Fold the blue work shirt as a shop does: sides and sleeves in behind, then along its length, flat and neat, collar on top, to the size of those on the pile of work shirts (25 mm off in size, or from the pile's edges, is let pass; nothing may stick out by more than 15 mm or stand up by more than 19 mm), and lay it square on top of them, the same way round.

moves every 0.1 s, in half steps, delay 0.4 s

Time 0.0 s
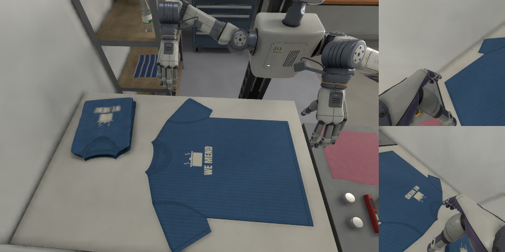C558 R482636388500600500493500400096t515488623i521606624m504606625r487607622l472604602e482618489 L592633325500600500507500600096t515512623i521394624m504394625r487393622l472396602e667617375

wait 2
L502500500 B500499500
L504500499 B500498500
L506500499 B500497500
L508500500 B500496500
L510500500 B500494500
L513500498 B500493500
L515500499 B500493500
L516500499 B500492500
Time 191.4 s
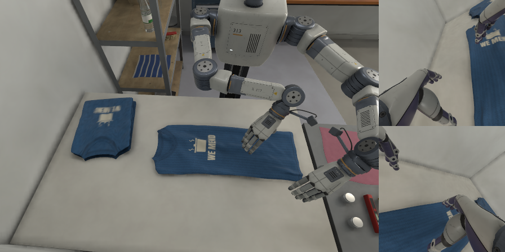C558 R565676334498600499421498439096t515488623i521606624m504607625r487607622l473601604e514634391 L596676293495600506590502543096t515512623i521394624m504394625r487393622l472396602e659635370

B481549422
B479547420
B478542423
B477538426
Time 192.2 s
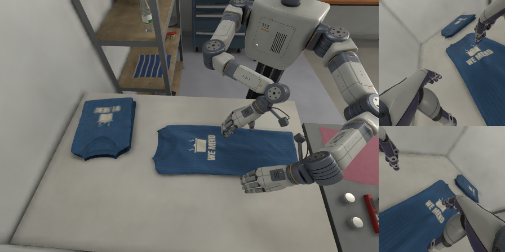C558 R546676349498600500402498479096t515488623i521606624m504607625r487607622l473601604e523634420 L557676298498600507600502500096t515512623i521394624m504394625r487393621l472396602e647635342

B486514459
B490510469
B492506478
B496503489
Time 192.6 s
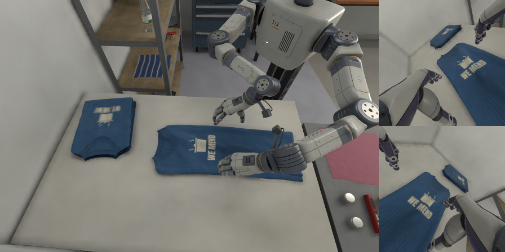C558 R538676365498600500400498499096t515488623i521606624m504607625r487607622l472601604e531634441 L538675313499600508598502480096t515512623i521394624m504394625r487393621l472396602e634635337

hold
hold
hold
hold
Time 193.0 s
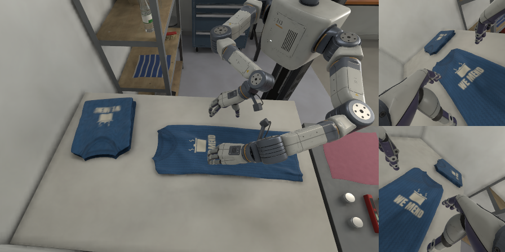C558 R535676371498600500400498506096t515488623i521606624m504607625r487607622l472602604e533634447 L531676319500600508596502473096t515512623i521394624m504394625r487393621l472396602e629635336

hold
hold
hold
hold
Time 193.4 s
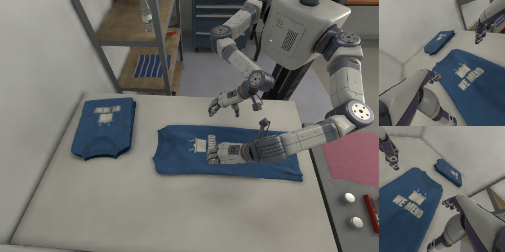C558 R535676371498600501400498506096t515488623i521606624m504607625r487607622l472602604e533634447 L531676319500600508596502473096t515512623i521394624m504394625r487393621l472396602e629635336

hold
hold
hold
hold
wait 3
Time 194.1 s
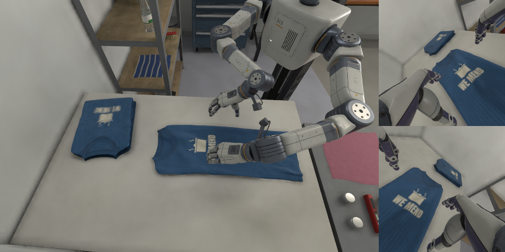C558 R535676371498600501400498506096t515488623i521606624m504607625r487607622l472603603e533634447 L531676319500600508596502473096t515512623i521394624m504394625r487393621l472396602e629635336

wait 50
R504506501t500513502i500494501m500493500r500493500l500494503 L504506501500498498500t500487501i500506501m500508500r500507500l500505503
R508514500t500518502i500488501m500488500r500488500l500490505e500496502 L508514500502496498500t500482501i500511501m500513500r500512500l500508504
R512520500500500498500i500486501m500488500r500488500l500490505e500486498 L511520498504496499500t500485501i500514500m500513500r500512500
R512522500t500504500i500489500m500488500r500488500l500495502e500484498 L513524498505494497500i500512500m500511500r500512500l501507503
R515528499498500498500t500502500i500496500m500495500r500495500l500496501e503494496 L514528501505492495500t500488500i500504500m500503500r500506500l501506503
R515532499i500497500m500495500r500496500e505506495 L514532501505492495500t499499500i500503500m500504500r500504500l500506502
R514534501500502498500t500507500m499500500e504512499 L515536499505492495500
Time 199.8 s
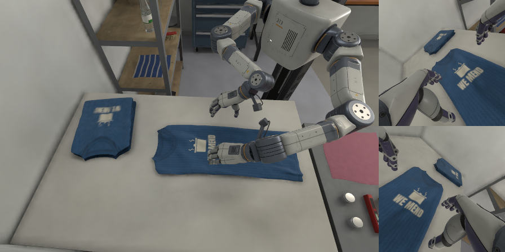C558 R536678371498600501400498506079t515502625i521596626m504597625r487597622l472594607e533633447 L532677319501600509597502475079t516498624i521404625m504404625r487403622l472402606e630636336

R514538501501502496500t500501500m500498500 L515540499505490495500t500505500
R514540501t500507500i500496500m500497500 L513540498505492495500r500501500
R512540500498500498500t500498500i501500500m500498500 L512540500505494495500
R510540500i500501500 L510540500
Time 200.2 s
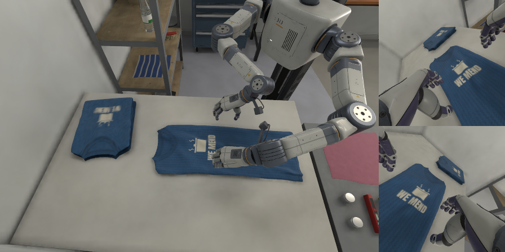C558 R539684371499600500400499506067t515506625i521588626m504589625r487589622l472589609e534633446 L536684319503599513598499480063t515490624i521412625m504411625r488411622l473411609e633639336

R508538500 L508540500500498500500
R508538500e508532500 L508538500
R508536502e509528498 L508536500
R506534501 L504532501
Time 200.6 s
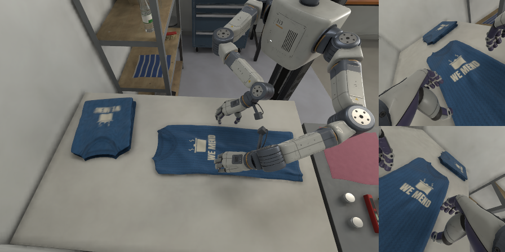C558 R542692371502600500400502507062t515509625i521586626m504587625r487588622l472589609e535638446 L538693319506598517599496485066t515494624i521413625m504413625r488412622l473414610e634642336

R504530501 L504528501
R502524500 L502522500
R502516500 L502518500
R500510500
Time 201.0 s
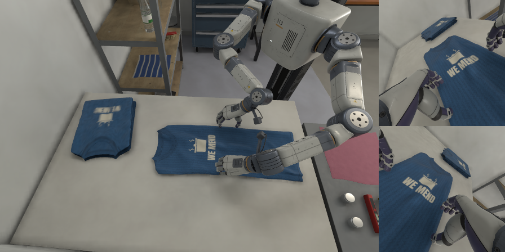C558 R544700371502600500400502507065t515507625i521587626m504587625r487588622l472589609e536643446 L540700319506598516599497486066t515494624i521413625m504413625r488412622l473414610e636645336

L500504500
hold
hold
R500500500
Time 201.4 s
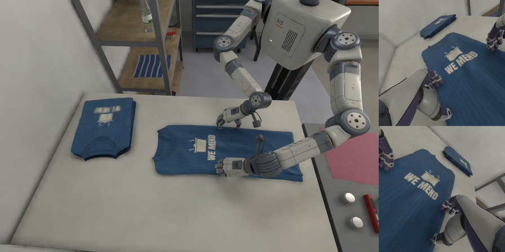C558 R544705371502600500400502507065t515507625i521587626m504587625r487588622l472589609e537646446 L541705319506598516599497486066t515494624i521413625m504413625r488412622l473414610e636647337

R500508500 L500508500498500498500
R500518500 L500518500497500495500
R500522500 L498522502495500495500
R498522500 L498520502495500495500
R500518500m500501500
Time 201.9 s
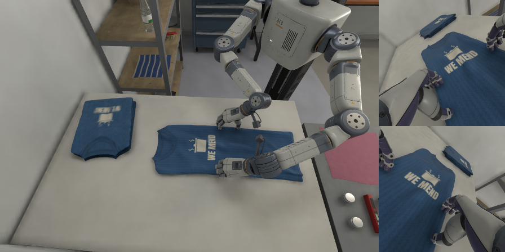C558 R544706371502600499400502507065t515507625i521587626m504587625r487588622l472589609e538646446 L541706319506598516599496486066t515494624i521413625m504413625r488412622l473414610e635648337

R500510500 L502506498
R500508500502500498500 Lm500499501
Rt499499499 L500508498
R500506500 L500510498
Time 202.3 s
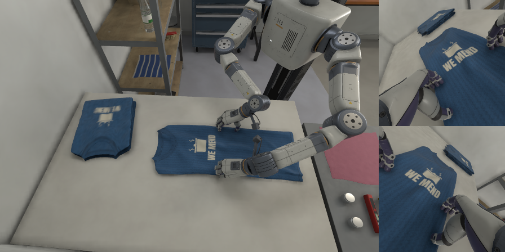C558 R544709371501600500400502507064t515507625i521587626m504586625r487588622l472589609e538648446 L540709319509599513599493486065t515494624i521413625m504414625r488412622l473414610e634648337

Lm499499501
Lm499498501
Rt499499500
hold
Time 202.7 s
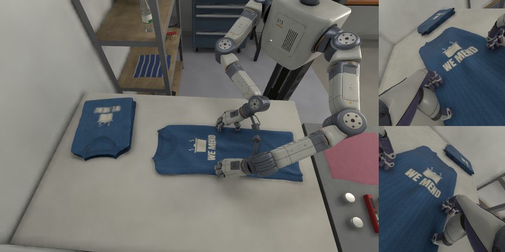C558 R544710371501600500400501507065t515507624i521587626m504587625r487588622l472589609e539649446 L540709319509599513599493486065t515494624i521413625m504414625r488412622l473414610e634648337

Lm499497502
Ri500499499
hold
Rt499499501
R500508498500500500500m501501500 L502512498500500502500
Ri500499501 L504514499500500508500m499496501
R500508500502500502500m500502500 L504514499500498512500
Rt500498500 L504514499500498510500
R500508498 L502512498501500506500m500496501
Rt500501500i500498500m500499500r500493500l500494500 L500510498
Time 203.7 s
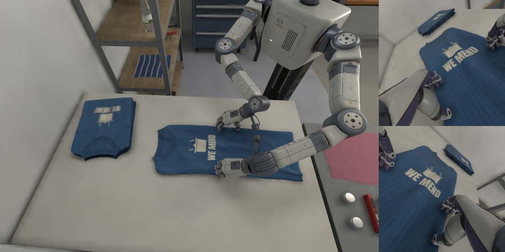C558 R544710371501600500400501507065t515507625i521587624m504587625r487588622l472589609e539649446 L540709319507599513599495486065t515494624i521413625m504414626r488412622l473414610e635649337

Rt500506500i500496500m500497500
R500506500t501510500i500493500m500496500 Lm500497500
Ri500494500
R498508500t500506500m500497500r500497500l500498500
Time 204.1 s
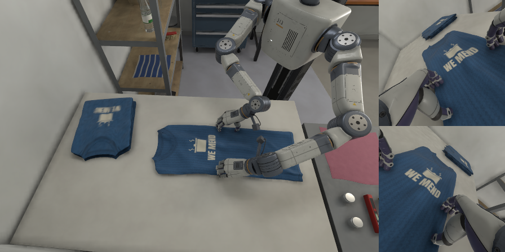C558 R544710371500600500400500507065t515507625i521587625m504588625r487588622l472589609e539649445 L541710320498599512599503487065t515493624i521413625m504413626r488412622l473414610e639651337

Ri500496500m500497500r500495500l500496500
Rt500502499l500496500
Rt500501499r500497500l500497500 Lt499500500
Rm500498500r500498500l500497500
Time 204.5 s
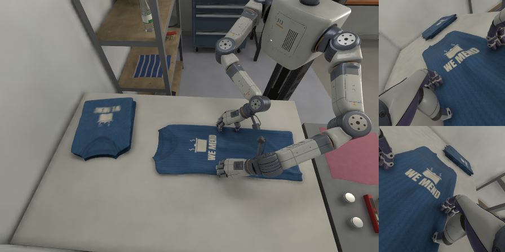C558 R544710371500600500400500507055t515512625i521582625m504584625r488581622l472583609e539649445 L541710319499599512599503487065t515493624i521413625m504412626r488412622l473414610e639651337

Rt500505500i500496500m500497500r500498500 Lt499494500i500506500m500504499r500505500l499500499
Rt501518498i500490499m500494499 Lt500494500l499500499
Rt502533493i499482497m500491498r500498500 Li500506500m500505500r500505500l500499499
Rt503539488i499477495m500488498r500497500l500497500 Lt500494500i500505500m500505500r500505500
R500506498t503530488i499480495m500488498r500493500l500493500 Li500505500m500505500r500505500l499497498
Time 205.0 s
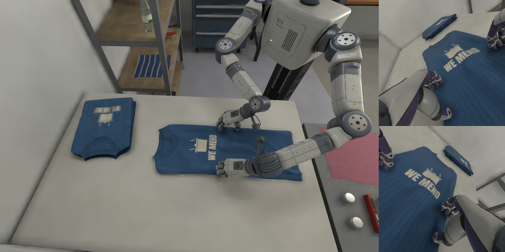C558 R544710371500600500400500507054t515512624i521580625m504581625r488576622l472578609e539649445 L541710319499599512599503487065t515493624i521413625m504412626r488412622l473414610e639651337

Rt502518493i500484496m500489499r500491500l501491500 L500510500t500495500i500505500m500505500r500505500l499497498
R500506498i500483495m500491498r500492500l501492500 Lt500495500i500505500m500504500r500505500l499492498
Rt502517492i500481494m500491498r500493500l500493500 Lt500495500i500505500m500504500r500505500
Rt502519491i499480494m500491498r500494500l500494500 Lt500495500i500505500m500504500r500505500
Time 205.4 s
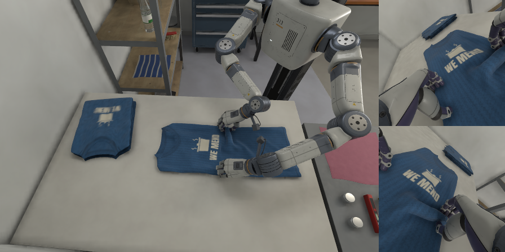C558 R544710371499600500400499507011t517541619i520565623m504571623r488573622l472576609e539649445 L541710319499599513599503487056t515490624i521420625m504417625r488419622l474417611e639651337

Rt502519490 Lt500500501i500505500m500504500r500505500
Rt502521489i499479492m501490497r500497500l500497500 Lt500501500i500505500m500504500r500505500
Rt503522489i500478492m501489497r500497500l500497500 Li500505500m500504501r500505500
Li500505500m500504501r500505500
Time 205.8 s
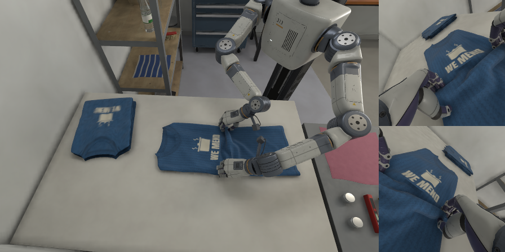C558 R544710371499600500400499507004t517544619i521563624m504563623r488563622l472565609e539649445 L541710319499599512599503487047t515487624i521427625m504422625r488425622l473412609e639651337

Rt503523488i501477492m500489496r500498500l500497500 Li500505500m500504500r500505500
R500508498t503524487i500476491m500488495r500497500 Li500505500m500505500r500505500
Rt502525487l500498500 Li500505500m500505500r500505500
R500508498m501488495l500498500 Li500505500m500504500r500505500
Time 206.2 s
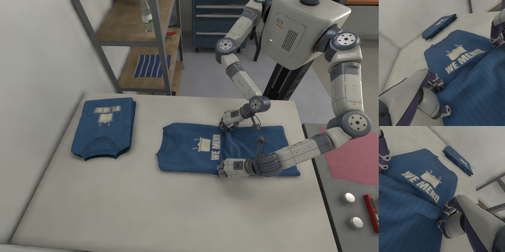C558 R544710371499600500400499507003t517544620i520562625m504561625r488558622l472560609e539649445 L540710320499599512599503487041t515487624i521433625m504428625r488432622l472410609e639651337

Ri500476490 Li500506500m500505500r500505500
R500508500t503526486i500475490m501488495r500499500 Li500506499r500506500
Rl500499500 Li500506499m500504500r500506500
Rt501527485m500488495r500498500 Li500505500m499504500r500506500
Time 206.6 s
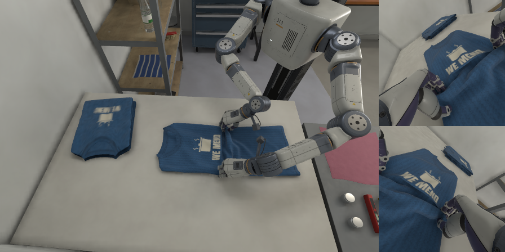C558 R544710371499600500400499507002t517544620i520562626m504560625r488555622l472557609e539649445 L540710320499599512599503487036t515487624i521439626m504433625r488437622l472410609e639651337

Rt501528485i490479491l500498500 Li500504500m499504500r500506500
Rm500490496 Li500505499m500504500r500506499
Rm501491496r500499500 Li500505499m500504501r500506499
Rt501528484i488479491m501491496r500498500l501499500 Lm500504500
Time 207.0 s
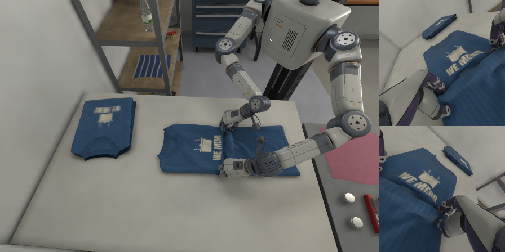C558 R544710371499600500400499507000t520544621i530558625m504557624r488554622l472556609e539649445 L540710320499599512599503487031t515487624i521445625m505438625r488444622l472410609e639651337

R500506498m501491496 L502512498m500504500
Rl500499500 Lm500504500
R500508498t502528484i489478490m501490495l500499500 Lm500504501
Rr500499500l500499500 Lm500504501
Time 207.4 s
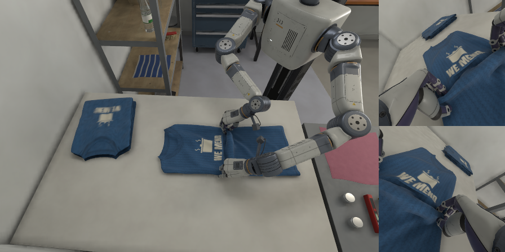C558 R544710371499600500400499507000t519545621i531558625m504555624r488552622l472554609e539649445 L540710320499599512599503487025t515487624i521451625m504443625r488452621l472410609e639651337

Ri491476489 L502510498m500505500
Ri496473488 Lt500494500i500499500m500501500
Lt501478497i499507497m500503498
R500508498 Lt502464491i498515493m501506496l500501500
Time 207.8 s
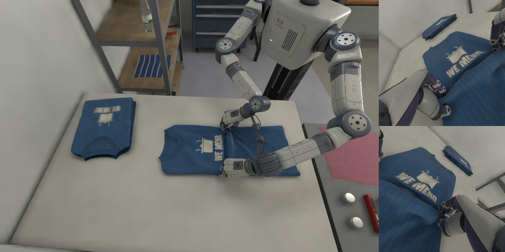C558 R544709371499600500400499507000t517546621i525560626m504555624r488550622l472552609e539649445 L540710320499599512599503487022t515487624i521453625m504448625r488454621l472410609e639651337

Lt504458485i497520490m501510495l500502501
R500506500 L498510498t504465486i497519489m501509496l500502501
Lt504464485m501510496l500502501
R498508500 L500510498t504463484l501501500
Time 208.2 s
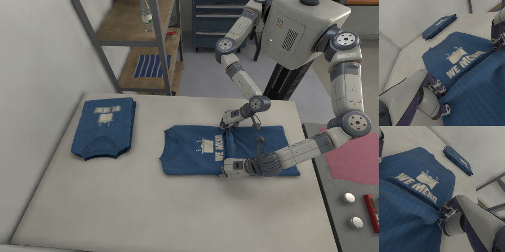C558 R544709371499600500400499507000t516546621i522561627m504555624r488550622l472552609e539649445 L541710320499599512599503487008t516477623i521455624m504452624r488454621l472410609e639651337

Ri498472488 Lt504462484
hold
hold
Ll500497499
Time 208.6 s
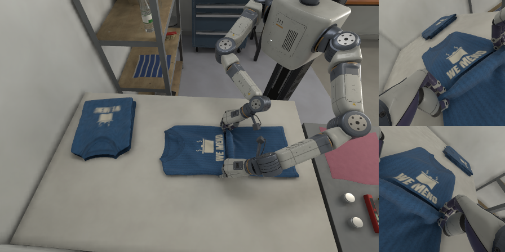C558 R544709371499600500400499507000t516546621i522561627m504555624r488550622l472552609e539649445 L541710320499599513599503487003t516473623i521455624m503455623r488454621l472412610e639651337

R500508498
hold
L500510498
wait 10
R498500500 L498504498
R498492500500498500500 L496496497
R498482500 L494484499500498500500t504463483
R498472500 L492472498
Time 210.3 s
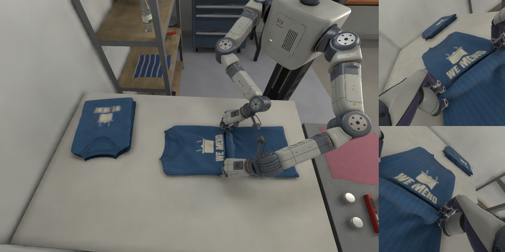C558 R544709371499600500400499507000t517546621i522561627m504555624r488550622l472552609e539649445 L541710320499599512599503487002t516472623i521454624m503455624r488454621l472414610e639651337

R500466502 L494464499
R500464502502500502500 L494462501502500502500
R498464502502498502500 L492462498
R498464502 L490462498
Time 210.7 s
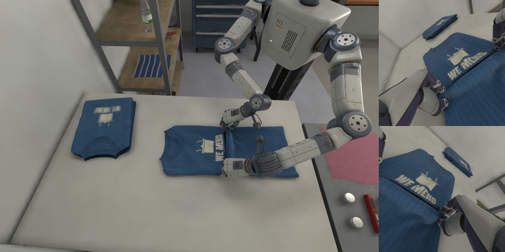C558 R544706371499600500400499506000t517546621i522561627m504555624r488550622l472552609e538647446 L540706319499599512599503488002t516471623i521453624m503454625r488454621l472414610e639649337

R498466502 L492464500500498500500
R500470502500500502500 L492468500500498502500
R500476502e496482499 L496474499
R500482500 L496482499
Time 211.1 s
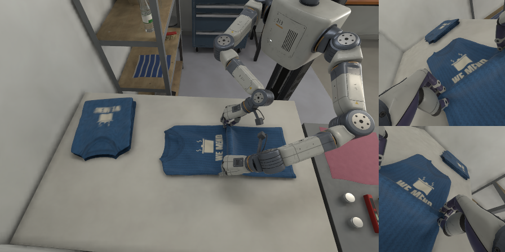C558 R544699371498600500400498505000t517546621i522561627m504555624r488550622l472552609e537644446 L538699319498599513599504488002t516471623i521453624m503454625r488454621l472414610e639647336

R500490500 L498490500
R500498500
hold
hold
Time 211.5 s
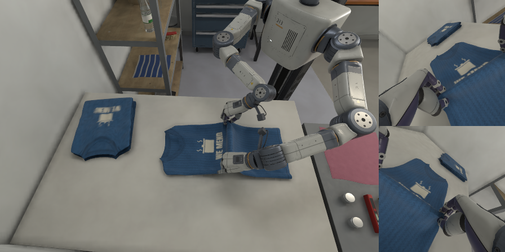C558 R543692372497600500400497505000t517546621i522561627m504555624r488550622l472552609e536640446 L537692319497599513599505488002t516471623i521453624m503454625r488454621l472414610e638644336

R500492500 L498492500
R498482502 L496482499
R494474501500498502500 L492474500500500502500
R492468500 L491468502
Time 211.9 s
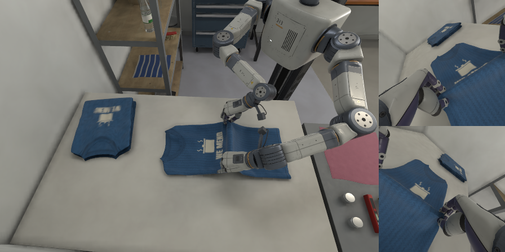C558 R543692372497600500400497505000t517546621i522561627m504555624r488550622l472552609e536639446 L536692319497599513599505488002t516471623i521453624m503454625r488454621l472413610e638644336

R492464500502500502500 L491462502502500502500e495480497
R491460502501500504500 L490458500
R489454502e494456501 L488454500500500502500
R487450502499498504500e491444504 L485450503500502502500
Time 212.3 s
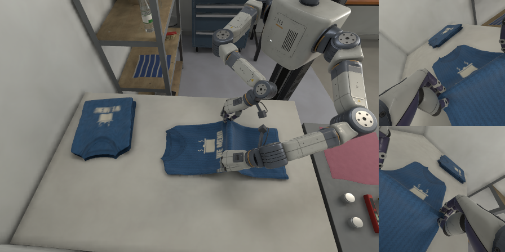C558 R542688372496600500400496504000t517546621i522561627m504555624r488550622l472552609e535638446 L535688319496599513599505488002t516471623i521453624m503454625r488454621l472413610e637643335

R485448501 L485446503500502502500
R485446501501500504500e497452505 L485444501501500504500
R485444503501500504500e499438506 L485442501501500504500
R485440501501498506500 L484440501501500506500
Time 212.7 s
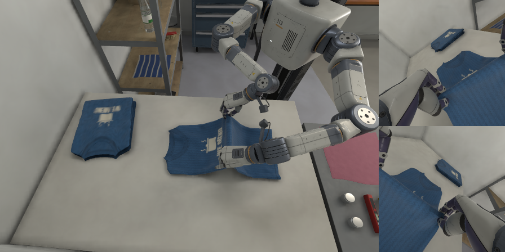C558 R540677372493600500400493504000t517546621i522561627m504555624r488550622l472552609e533628447 L532677319495599513599507488002t516471623i521453624m503454625r488454621l472413610e635638335

R483440503500498508500 L481438502501498506500
R481438502500498508500 L479438502500498508500
R479438502500498508500t503528484 L482438500500498508500
R480438500498498508500e504448511 L482436500500500508500
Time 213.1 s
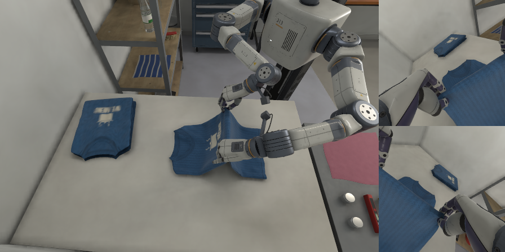C558 R537666372490600501401490503000t517546621i522562627m504555624r488550622l472552609e533620447 L529666320492599514599510488002t516471623i521453624m503454625r488454621l472413610e633635335

R482438500498498508500l500499500e508438512 L481436502500500508500
R481436502500498508500m501489495e508448512 L481434502500498508500
R483438503500498508500i497471487e506462509 L484438501502498509500
R485442501500496510500 L485440501502498509500
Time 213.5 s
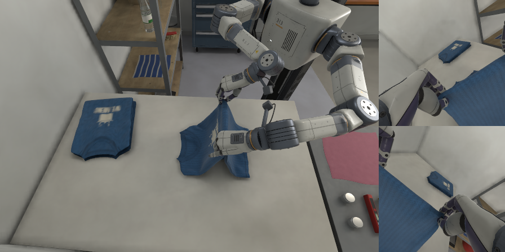C558 R532653373484599500401484501000t517546621i522562627m504555624r488550622l472552609e533612449 L525653320486598514598516489002t516471623i521453624m503454625r488454621l472413610e629630336

R487442502500496510500r500499500 L488440500500498510500
R487444502500496510500 L487444502500498510500
R489446502500498512500 L489446502502498511500e497474504
R489450502500498510500 L490448500502498511500e497480505
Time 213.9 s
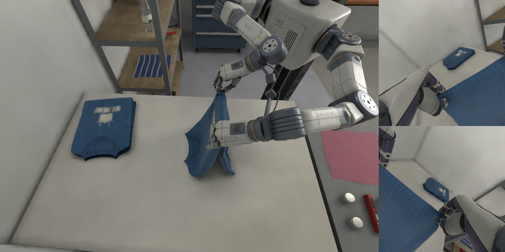C558 R528639373478598500402478500000t517546621i523562627m504555625r488550622l472551609e535601451 L521639320479597515597522490002t516471623i521453624m502454625r488454621l472413610e625625337

R491456502500498510500 L492452498500498510500e491486504
R492458500498496508500 L492456500500498508500e493486505
R492462500498496508500 L492460500500498508500e495484503
R493468503501498506500 L494466501501498506500
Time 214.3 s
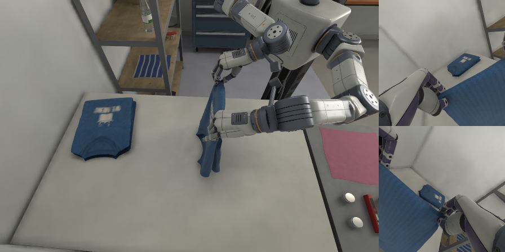C558 R525627373470595499405470497000t517546621i524562627m504555625r488549622l472551609e536595453 L518626321472595515595529492002t516471623i521453625m502454625r488454621l472413610e623620338

R496472501501500506500 L496472501501498504500
R496478499499498504500 L498478500499500504500
R498488500 L498488500499500504500
R500496500500500502500
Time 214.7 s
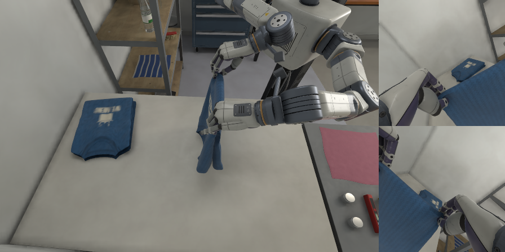C558 R523619374465594498407465495000t517546621i524562627m504555625r488549622l472551609e537590454 L516617320466593515593536493002t516471623i521453625m502454625r488454621l472413610e622617339

hold
hold
hold
hold
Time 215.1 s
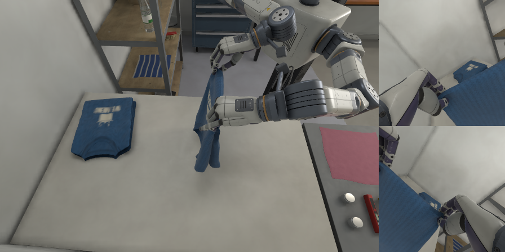C558 R522615374462593498408462495000t517546621i524562627m504555625r488549622l472551609e538588455 L515613320463592515592538493002t516471623i521453625m502454625r488454621l472413610e621615340

hold
hold
hold
hold
